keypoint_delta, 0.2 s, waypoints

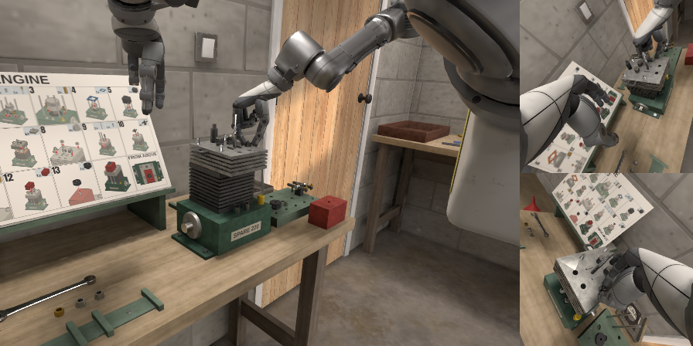R -16 168 812, 2 100 1, -97 1 25, 3, tips 16 37 133, 18 64 134, 7 47 70, -11 46 62. L -186 69 609, 0 100 0, 20 0 -98, 66, tips 12 -10 134, 26 -92 135, 7 -92 135, -11 -44 71. Base. Camera 422, 2 29 96, 100 -6 0

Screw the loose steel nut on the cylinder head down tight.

R502501502493500506501499489t500500500i500498500m500500501r500500501 L500500500501501496499501505t500500500i500500500m500500500r500500500 B500500500
